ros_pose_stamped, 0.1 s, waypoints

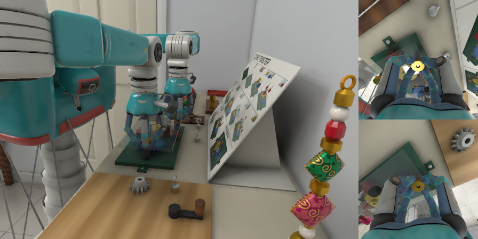R 379 -115 63, 0 1 -100, -93 -36 0, 20, tips 0 -17 123, 17 0 122, 0 16 122, -17 0 123. L 403 84 66, 1 0 -100, 89 45 1, 20, tips 0 16 123, 17 0 122, 0 -17 122, -16 0 123. Base. Camera 595 -604 314, -24 91 -34, 96 27 3
right_pose: {position: {x: 0.3785, y: -0.1153, z: 0.0631}, orientation: {x: -0.825, y: 0.565, z: 0.000, w: 0.003}}
right_gripper: {position: 0.0198}
right_thumb: {thumb_x: 0.0000, thumb_y: -0.0170, thumb_z: 0.1226}
right_index: {index_x: 0.0165, index_y: 0.0000, index_z: 0.1223}
right_middle: {middle_x: 0.0000, middle_y: 0.0162, middle_z: 0.1218}
right_ring: {ring_x: -0.0166, ring_y: 0.0000, ring_z: 0.1226}
left_pose: {position: {x: 0.4034, y: 0.0836, z: 0.0659}, orientation: {x: 0.523, y: 0.852, z: 0.003, w: 0.001}}
left_gripper: {position: 0.0200}
left_thumb: {thumb_x: 0.0000, thumb_y: 0.0161, thumb_z: 0.1230}
left_index: {index_x: 0.0173, index_y: 0.0000, index_z: 0.1222}
left_middle: {middle_x: 0.0000, middle_y: -0.0172, middle_z: 0.1222}
left_ring: {ring_x: -0.0161, ring_y: 0.0000, ring_z: 0.1231}
base: {forward: 0.0000, left: 0.0000, turn_left: 0.000}

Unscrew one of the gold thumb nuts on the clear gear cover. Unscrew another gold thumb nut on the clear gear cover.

right_pose: {position: {x: 0.3797, y: -0.1167, z: 0.0623}, orientation: {x: -0.899, y: 0.439, z: 0.003, w: 0.002}}
right_gripper: {position: 0.0055}
right_thumb: {thumb_x: 0.0000, thumb_y: -0.0025, thumb_z: 0.1150}
right_index: {index_x: -0.0046, index_y: 0.0000, index_z: 0.1101}
right_middle: {middle_x: 0.0000, middle_y: -0.0024, middle_z: 0.1113}
right_ring: {ring_x: 0.0046, ring_y: 0.0000, ring_z: 0.1105}
left_pose: {position: {x: 0.4032, y: 0.0839, z: 0.0659}, orientation: {x: 0.394, y: 0.919, z: 0.003, w: 0.000}}
left_gripper: {position: 0.0049}
left_thumb: {thumb_x: 0.0000, thumb_y: 0.0051, thumb_z: 0.1170}
left_index: {index_x: 0.0042, index_y: 0.0010, index_z: 0.1161}
left_middle: {middle_x: -0.0010, middle_y: -0.0032, middle_z: 0.1152}
left_ring: {ring_x: 0.0009, ring_y: 0.0010, ring_z: 0.1151}
base: {forward: -0.0003, left: 0.0000, turn_left: 0.000}
